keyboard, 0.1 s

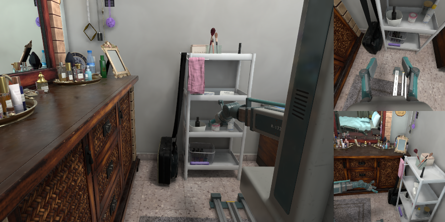R 297 430 1175, -14 62 77, 99 0 17, 64. Base. Camera 675, 0 28 96, 100 -1 0

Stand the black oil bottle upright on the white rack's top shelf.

B 29 0 0.0
